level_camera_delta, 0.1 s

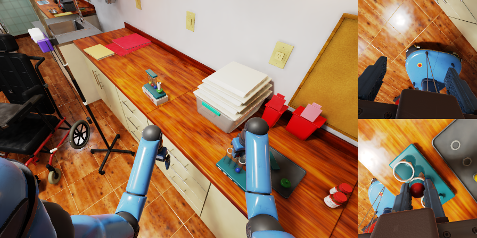R 270 687 430, -2 99 14, 99 0 17, 23. L -103 747 416, 0 100 0, 96 0 -28, 94. Base. Camera 829, 0 73 69, 100 0 0

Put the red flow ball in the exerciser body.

R500500500500500500517 B500500500
